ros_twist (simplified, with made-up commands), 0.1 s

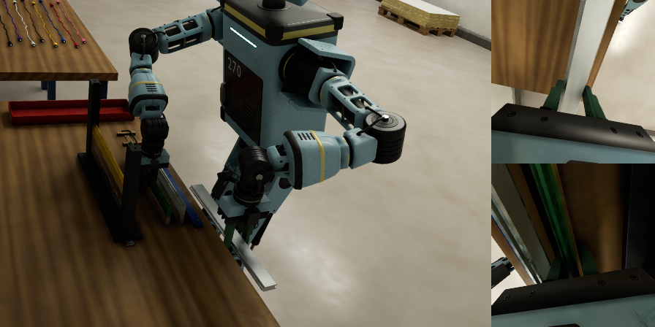R 366 1 19, 0 -1 -100, 100 0 0, 26. L 339 529 206, 0 0 -100, -100 -2 0, 38. Base. Camera 889 1297 946, -49 -72 -49, -87 46 20

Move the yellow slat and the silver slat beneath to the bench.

right_twist: {linear: {x: 0.000, y: 0.002, z: 0.156}, angular: {x: 0.00, y: 0.00, z: 0.00}}
right_gripper: {position: 0.026}
left_twist: {linear: {x: 0.000, y: 0.000, z: 0.000}, angular: {x: 0.00, y: 0.00, z: 0.00}}
left_gripper: {position: 0.000}
cmd_vel: {linear: {x: 0.000, y: 0.000}, angular: {z: 0.00}}
